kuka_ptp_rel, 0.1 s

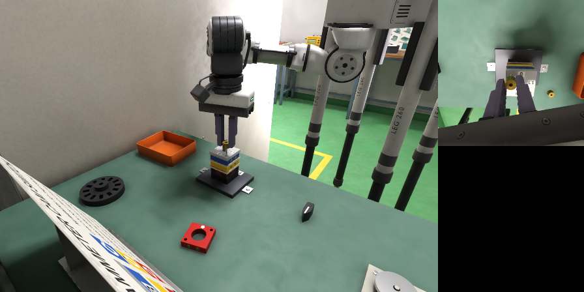R joints 47 94 -78 111 -82 100 -153, 691 69 132, 0 0 -100, 62 -79 0, 17. Torso joints 627. Base. Camera 945 510 390, -41 -78 -47, -88 48 -1

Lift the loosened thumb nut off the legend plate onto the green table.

PTP_REL {A1 0.33, A2 2.78, A3 -0.90, A4 -0.76, A5 2.25, A6 -1.75, A7 5.67}
GRIP(0.0)
